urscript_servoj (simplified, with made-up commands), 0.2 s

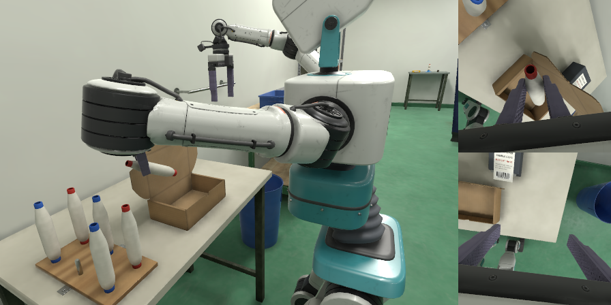R joints 131 34 -116 66 -59 103 -152, 524 -278 369, 0 0 -100, 0 -100 0, 128. L joints 112 53 -107 99 -72 60 -78, 543 184 226, 29 -38 -88, 79 -42 45, 32. Torso joints 359. Base. Camera -34 701 515, 46 -83 -33, -88 -47 -4
right: servoj([2.2864, 0.5848, -2.0299, 1.1433, -1.0317, 1.7900, -2.6606])
right: rq_move(0)
left: servoj([1.9582, 0.9255, -1.8680, 1.7311, -1.2582, 1.0556, -1.3658])
left: rq_move(191)
set_torso([0.359])
set_base([0.000, 0.000, 0.0000])

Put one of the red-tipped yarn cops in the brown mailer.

right: servoj([2.2860, 0.5857, -2.0299, 1.1440, -1.0314, 1.7894, -2.6607])
left: servoj([1.8565, 0.8728, -1.8667, 1.7234, -1.2338, 0.9015, -1.2494])
left: rq_move(194)
set_base([0.000, 0.000, -0.0004])
